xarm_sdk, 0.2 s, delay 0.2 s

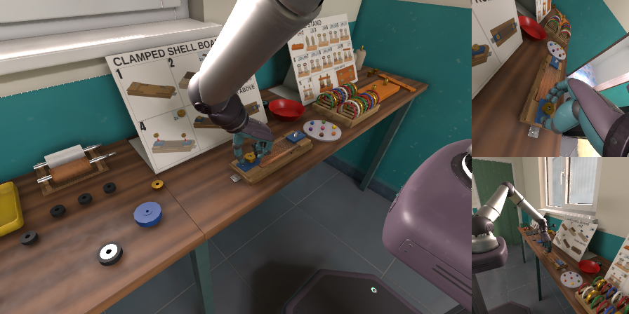R 468 115 53, 0 0 -100, -14 -99 0, 37, tips 15 21 124, 24 73 125, 7 73 125, -10 41 66, -22 40 59. Base. Camera 125 452 446, 59 -50 -64, -63 -77 2
arm.set_servo_cartesian([467.9, 115.4, 52.9, -179.8, -0.2, -8.2])
arm.set_gripper_position(329)
arm.move_thumb(14.9, 20.7, 124.0)
arm.move_index(24.2, 72.9, 124.9)
arm.move_middle(6.7, 72.7, 124.9)
arm.move_ring(-9.8, 40.6, 65.9)
arm.move_little(-21.7, 39.8, 58.9)
base.move(0.0, 0.0, 0.0)

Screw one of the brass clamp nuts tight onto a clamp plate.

arm.set_servo_cartesian([467.9, 115.3, 53.4, -180.5, 0.1, 54.2])
arm.set_gripper_position(328)
arm.move_thumb(14.5, 20.2, 124.2)
arm.move_index(24.3, 73.6, 125.0)
arm.move_middle(6.7, 72.6, 124.9)
arm.move_ring(-9.8, 40.6, 66.0)
arm.move_little(-20.7, 38.8, 59.7)
base.move(0.2, 0.0, 0.0)
